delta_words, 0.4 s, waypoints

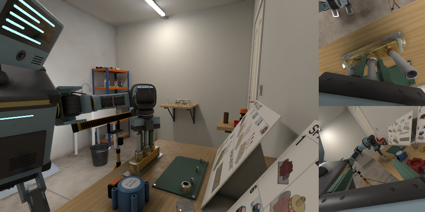R -421 47 241, 65 7 76, 68 39 -62, 110. L -55 245 628, 0 100 0, 89 0 46, 30. Camera 324, 0 13 99, 100 0 0

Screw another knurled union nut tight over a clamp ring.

R right 0 L up 1 ccw 12 open 15
